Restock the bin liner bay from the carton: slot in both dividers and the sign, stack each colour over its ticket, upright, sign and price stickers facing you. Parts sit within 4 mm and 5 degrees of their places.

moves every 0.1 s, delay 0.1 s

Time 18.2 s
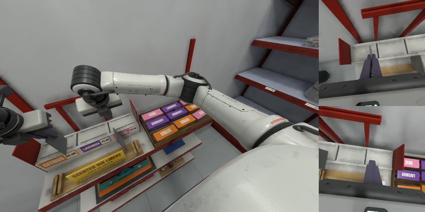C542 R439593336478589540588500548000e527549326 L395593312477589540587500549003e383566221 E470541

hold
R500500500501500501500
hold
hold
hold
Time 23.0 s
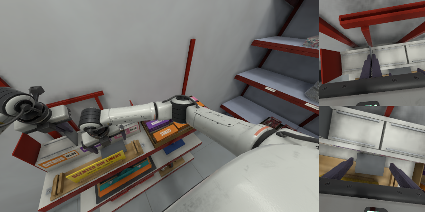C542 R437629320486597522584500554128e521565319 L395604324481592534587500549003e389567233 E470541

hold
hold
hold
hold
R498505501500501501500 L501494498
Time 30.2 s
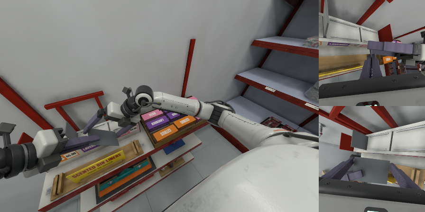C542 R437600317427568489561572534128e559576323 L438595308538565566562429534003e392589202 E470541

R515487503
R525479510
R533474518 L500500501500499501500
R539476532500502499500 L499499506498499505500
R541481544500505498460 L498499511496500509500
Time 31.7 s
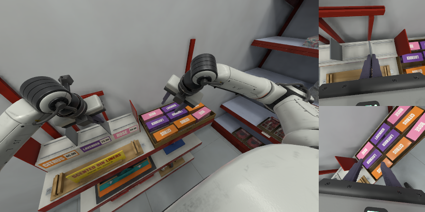C542 R516587346480587545582540459063e600552317 L434592330487587547587487548003e399568244 E470541

R572511480493532487500 L494509522497500510500e509481516
R571510479492532488500 L496511516499500504500e507495508
R570510478491532490500 L497508508
R570510477490532491500
R569510476489530492500
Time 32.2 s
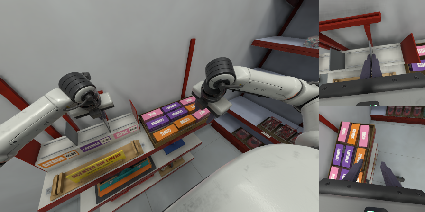C542 R555592335523592531548517414063e611546308 L431596338476587543587500549003e404559253 E470541

R567509476489526493500
R563508479492520496500
R558507482495513497500e522461449
R543505486498507498500e514471458
R527504491e506481472
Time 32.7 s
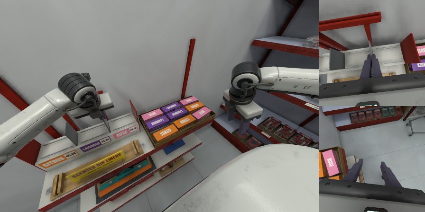C542 R588597324538592505513500401063e626528284 L431596338476587543587500549003e403559252 E470541

R513502497499500500500e503492486
hold
R500500500500500500500
hold
hold
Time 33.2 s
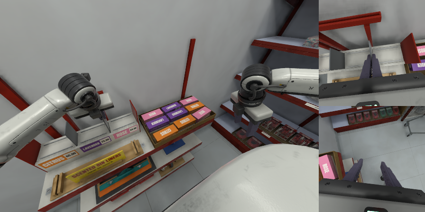C542 R593598323538592505512500401063e628523276 L431596338476587543587500549003e403559252 E470541

L500502500
L501504500
L500506500
L500506500500501500500
L501505499
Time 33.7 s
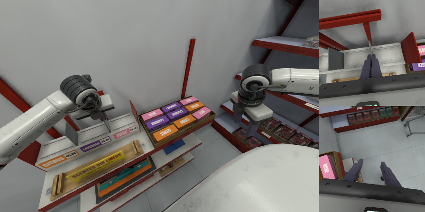C542 R593598323538592505512500401063e628523276 L431598338476587543587500549003e403560252 E470541

L502503497499500500500
L501502498497500499500
L500502501496500498500
L499502503496500497500
L499503503496500498500
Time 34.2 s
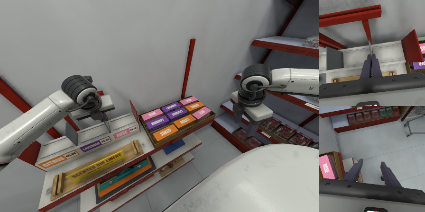C542 R593598323538592505512500401063e628523276 L431600338478589539587500549003e404560253 E470541

L499504503497500498500
L499505503498500498500
L498505502498500499500
L499505501
L499505501
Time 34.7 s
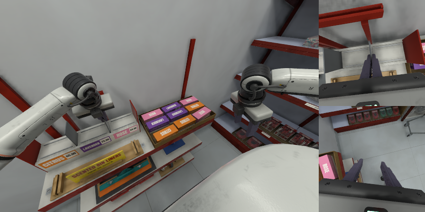C542 R593598323538592505512500401063e628523276 L431602339481592534587500549003e406560254 E470541

L500505501
L500503500
L500501500500500500500
hold
hold
L500500500500500500510
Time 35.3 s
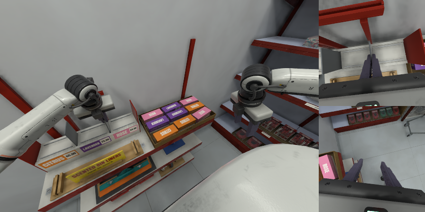C542 R593598323538592505512500401063e628523276 L431604339481592534587500549003e406560254 E470541

hold
hold
hold
hold
hold
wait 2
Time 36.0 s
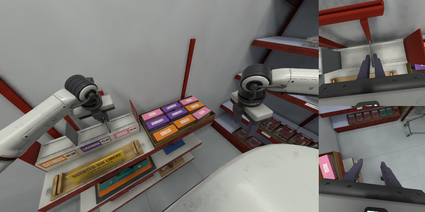C542 R593598323538592505512500401063e628523276 L431604339481592534587500549013e406560254 E470541

L501493498
L503484494
L505474490
L506470485500502500523
L503480476500511500500
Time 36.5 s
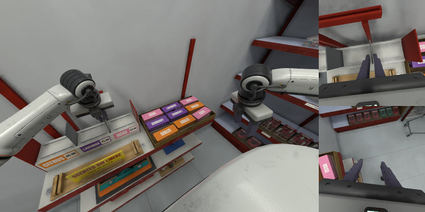C542 R593598323538592505512500401063e628523276 L432598337481592534587500549013e405558254 E470541

L499495468500522500500
L496506467500531500500
L497511469500537500500
L498514469500539500500
L498513468500539499500
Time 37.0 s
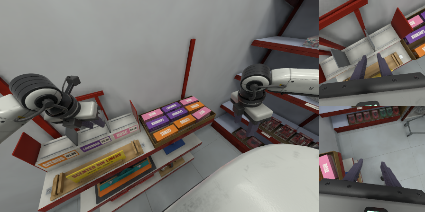C542 R593598323538592505512500401063e628523276 L432595322497592540600501507036e391560239 E470541

L498512468500539499500
L498513467500539499500
L497513467501539499500
L497514468501539500500
L497520470500534500500
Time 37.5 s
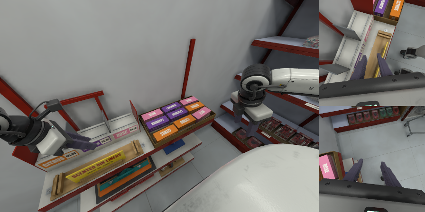C542 R593598323538592505512500401063e628523276 L431602304526591533579500438036e381563218 E470541

L497527474500526499500
L498526484500515500500
L499520493
L500511499
hold
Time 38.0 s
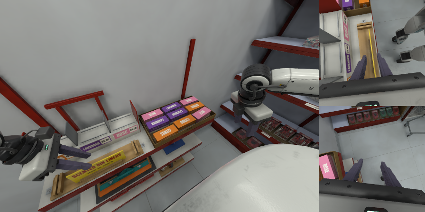C542 R593598323538592505512500401063e628523276 L430613293537591521549500413036e380566209 E470541

hold
hold
L502504501
L504510502
L506517503499500499500
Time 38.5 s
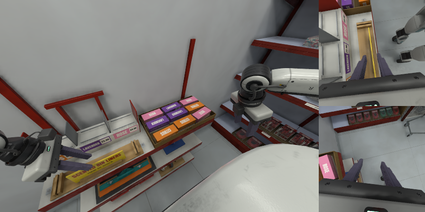C542 R593598323538592505512500401063e628523276 L430615293536591521549500413036e380567209 E470541

L507519503
L507517503500500500500
L505512503
L503507502
hold
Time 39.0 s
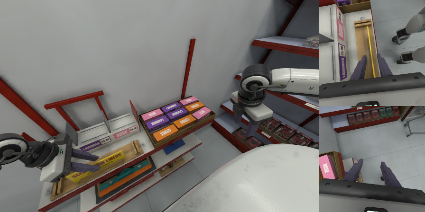C542 R593598323538592505512500401063e628523276 L433623295537591520549499413036e382571211 E470541

hold
L500500500500500500464
hold
hold
hold
hold
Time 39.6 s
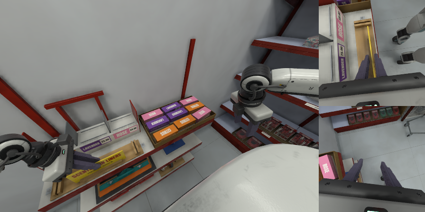C542 R593598323538592505512500401063e628523276 L433624295537591520549499413007e382571211 E470541

hold
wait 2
L500490500
L500479500
L499465501
L498454502
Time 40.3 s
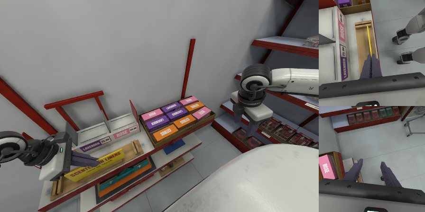C542 R593598323538592505512500401063e628523276 L433620295537591520549500413003e382570212 E470541

L496449506501500500500
L495449510502500501500
L492450515504500502500
L490452520505500502500
L487455525506500502500
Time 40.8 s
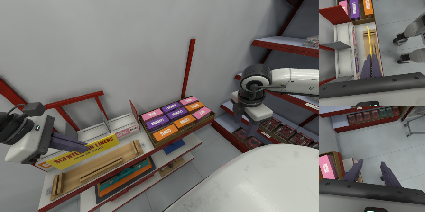C542 R593598323538592505512500401063e628523276 L431593299535591523549503413003e380559219 E470541

L485457530506500502500
L483461533506500502500
L481464535506500502500
L480465537506500502500
L480466537506500502500
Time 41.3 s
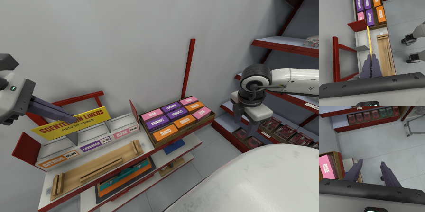C542 R593598323538592505512500401063e628523276 L422571315533589532548514413003e382548231 E470541

L480467538505500502500
L479469538505499502500
L480479537
L481490534
L485500528501500501500
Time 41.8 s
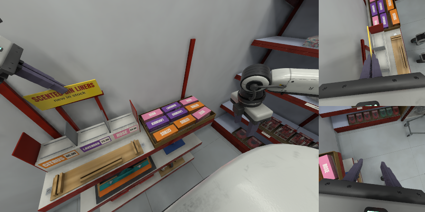C542 R593598323538592505512500401063e628523276 L411554335531587539548521415003e391534245 E470541

L488505520
L493505510
hold
hold
L500501500
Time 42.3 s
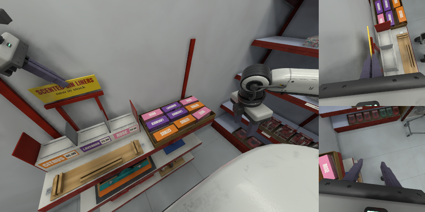C542 R593598323538592505512500401063e628523276 L406555344530587539547522415003e398529251 E470541

L499503501
L498504501
L498505501501499500500
L499505500
L499505500
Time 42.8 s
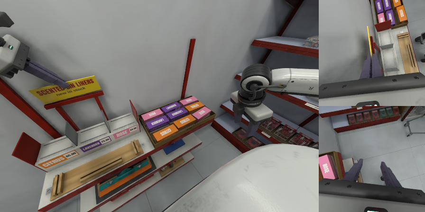C542 R593598323538592505512500401063e628523276 L406557344530587540548523415003e398530250 E470541

L498504499
L497503499
L498504500499500501500
L499504501499500502500
L500505502499499503500
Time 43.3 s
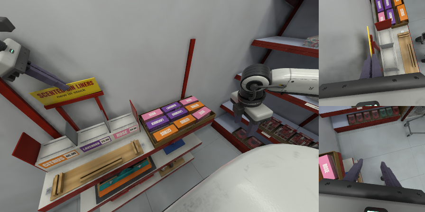C542 R593598323538592505512500401063e628523276 L405559344530587540548522415003e397531250 E470541

L500504502
hold
hold
L499501501500500501511
hold
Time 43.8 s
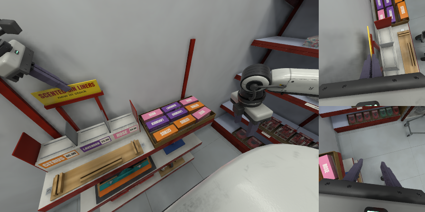C542 R593598323538592505512500401063e628523277 L405560344527588538548522415003e398531251 E470541

hold
hold
hold
hold
L500500501501500500500
L499500503502500501500
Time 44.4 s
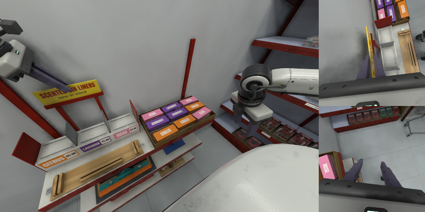C542 R593598323538592505512500401063e628523276 L405560345527588539548523415014e398531251 E470541

L498499504504500502500
L498499505505500502500
L497500505505500502500
L497500505505500503500
L498500504504500503500
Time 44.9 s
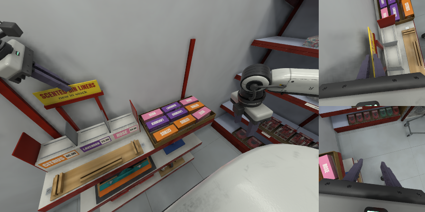C542 R593598323538592505512500401063e628523276 L404560347524586545547530417014e396533249 E470541

L499500502503500502500
L499500501503500501500
hold
hold
L500493500
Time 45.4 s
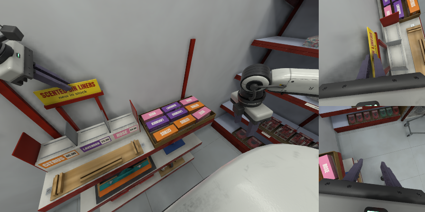C542 R593598323538592505512500401063e628523276 L403560348521584550546536419014e393535247 E470541

L500485499
L499479492
L499479483
L496486469499498500500
L494493456498496499516
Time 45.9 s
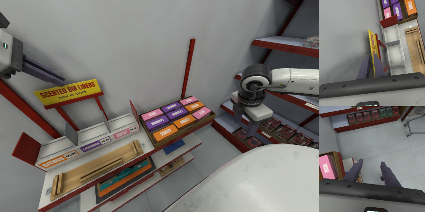C542 R593598323538592505512500401063e628523276 L403552344521584550546536419014e392532245 E470541

L492499450495491497500
L491502448492487495500e480509468
L489504449491485494500e483510468
L488506449491484493500
L488506449492484492500
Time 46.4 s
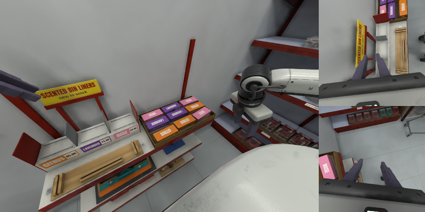C542 R593598323538592505512500401063e628523276 L399551319517587546562527426030e380537228 E470541

L488506450493484492500
L488507450493484492500
L488506450493484491500
L488506451494486492500
L489506454495489493500
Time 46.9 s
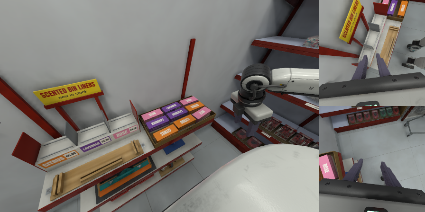C542 R593598323538592505512500401063e628523276 L392554291517590540584508447030e374540206 E470541

L492504464497493496500
L494502477499497498500
L497501489
hold
hold
